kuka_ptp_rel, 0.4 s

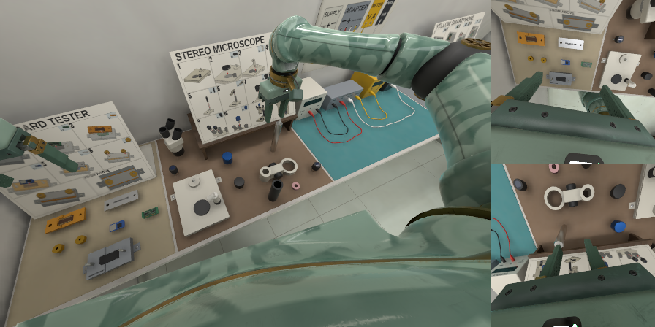R joints 92 44 -88 97 122 -108 -105, 502 -226 229, -1 1 -100, -21 98 1, 43. L joints 104 73 -88 119 136 -119 87, 404 345 309, 2 0 -100, 1 -100 0, 110. Torso joints 335. Base. Camera 133 -19 604, 50 -15 -85, -28 -96 0

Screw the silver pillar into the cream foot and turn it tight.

R: PTP_REL {A1 -3.35, A2 1.19, A3 2.82, A4 -5.69, A5 -2.40, A6 -0.32, A7 -15.37}
